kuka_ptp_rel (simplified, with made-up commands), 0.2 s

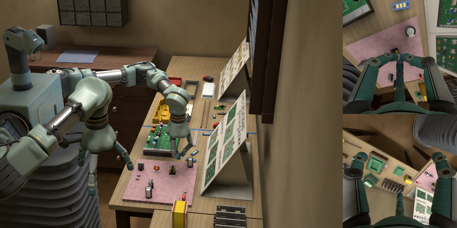R joints 119 60 -85 111 -123 147 88, 385 -320 318, 0 0 -100, 0 100 0, 142, tips 0 -82 147, 71 41 147, -71 41 147. L joints 89 33 -90 92 -126 108 34, 538 167 85, 1 0 -100, 99 16 1, 13, tips 0 15 146, 12 -7 146, -12 -7 147. Torso joints 291. Base. Camera 708 -1236 984, -12 88 -46, 99 14 0

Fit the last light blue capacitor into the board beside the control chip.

R: PTP_REL {A1 -0.01, A2 0.03, A3 -0.04, A4 -0.06, A5 -0.02, A6 -0.03, A7 -0.08}
L: PTP_REL {A1 -1.52, A2 8.28, A3 2.03, A4 7.51, A5 -1.27, A6 1.64, A7 12.17}
L: GRIP(0.0)
